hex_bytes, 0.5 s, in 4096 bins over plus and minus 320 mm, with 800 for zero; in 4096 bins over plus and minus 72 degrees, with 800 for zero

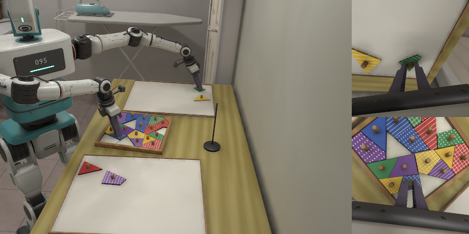R -236 795 1196, 18 98 13, 57 0 -82, 12. L 176 798 1742, 39 91 10, -26 0 97, 24. Base. Camera 832, 2 51 86, 100 -4 0

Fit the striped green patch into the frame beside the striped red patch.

8018017FA800800800D027FD8007FA800800800FFF800800800
